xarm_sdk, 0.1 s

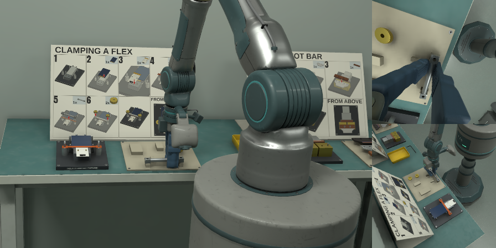R 501 97 17, 1 0 -100, -100 6 -1, 13. Camera -1053 498 727, 90 -25 -34, -24 -97 7
arm.set_servo_cartesian([501.5, 97.2, 17.1, -179.6, -0.1, -93.3])
arm.set_gripper_position(120)

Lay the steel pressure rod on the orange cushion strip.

arm.set_servo_cartesian([501.3, 96.8, 15.8, -179.6, -0.2, -93.3])
arm.set_gripper_position(222)
